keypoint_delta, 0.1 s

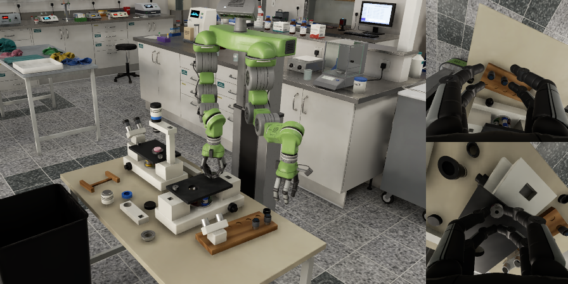R 13 822 1576, 0 100 0, 98 0 -22, 17, tips 18 -17 147, 18 17 146, -18 6 142, -18 -6 142. L 286 790 1349, -1 100 0, -53 0 -85, 45, tips 19 31 146, 18 -30 147, -18 -31 146, -18 30 147. Base. Camera 976, 1 39 92, 100 -2 0

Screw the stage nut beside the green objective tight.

R492500503520500509481499494t500514494i500480492m500493496r500508496 L500501499503499505498499497t500500500i500500500m500500500r500500500 B500500500
